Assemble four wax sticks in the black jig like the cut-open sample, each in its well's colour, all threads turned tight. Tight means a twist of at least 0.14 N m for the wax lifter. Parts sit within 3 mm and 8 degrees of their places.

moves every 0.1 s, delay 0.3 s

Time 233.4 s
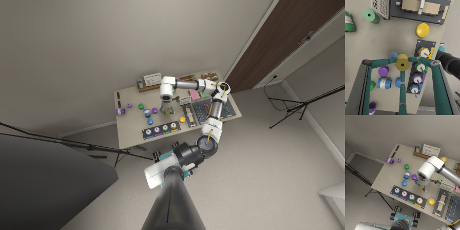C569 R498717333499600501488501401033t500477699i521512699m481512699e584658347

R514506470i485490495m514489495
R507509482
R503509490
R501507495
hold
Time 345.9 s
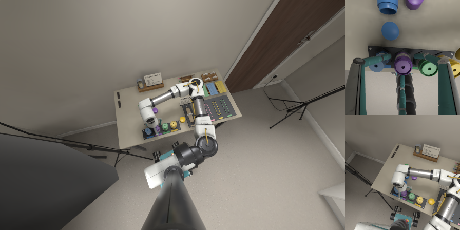C569 R470734306504600498598496482077t500455700i539523699m461523699e542658355

R493461506495469495500
R485462516492453493500
R476471529489442492500
R469484539486436492500
R466496545483434493500
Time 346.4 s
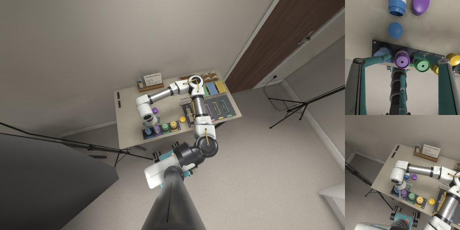C569 R469722308509599496599491511077t500455700i539523699m461523699e538652355

R464502548481433494500
R465506548478434496500
R465509547477436497500
R468512543477441498500e455494487
R473514535479449498500e456484485
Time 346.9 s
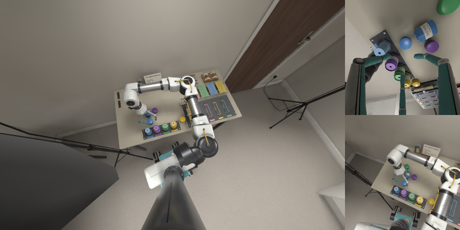C569 R457719326527596488551496586077t500455700i539523699m461523699e524652353

R480514527482459499500e464481486
R487514517487470500500e472485488
R493513510491480501500
R496510504495489501500
R499508501
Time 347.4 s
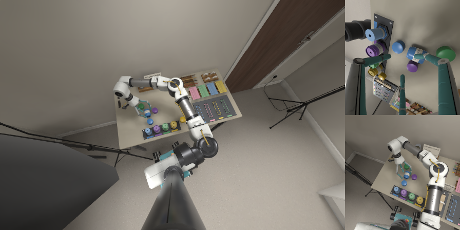C569 R449723338539590483490522597077t500455700i539523699m461523699e510649348

hold
hold
hold
hold
R499505498
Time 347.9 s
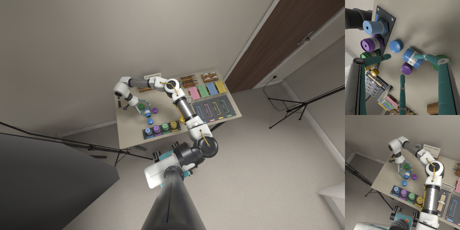C569 R447728341541590483477528593077t500455700i539523699m461523699e506649346

R499512498
R499526498
R499536499
R500535499
R499526499
R500516498
